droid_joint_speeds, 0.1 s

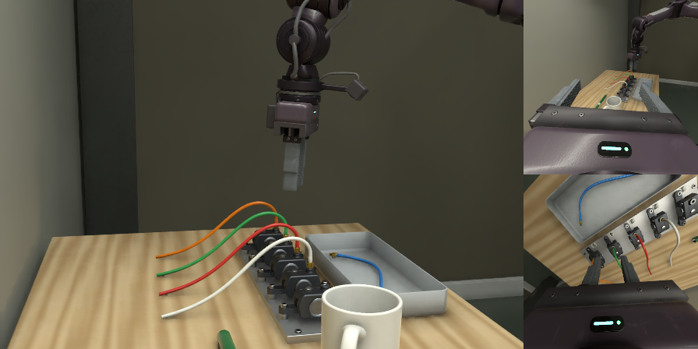R joints 109 39 -117 93 -74 11 -7, 532 -218 146, 5 -2 -100, 51 86 1, 36. L joints 40 93 -58 95 10 66 -106, 501 338 318, 35 -93 -7, -93 -34 -16, 110. Torso joints 774. Base. Camera 844 664 333, -28 -94 -19, -96 28 1

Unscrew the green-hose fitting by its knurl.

[-0.23, -0.13, 0.07, -0.34, 0.00, 0.06, 0.49, 0.67, 0.00, 0.00, 0.00, 0.00, -0.01, 0.00, 0.00, 0.00, -0.001, 0.000, 0.000, 0.00]
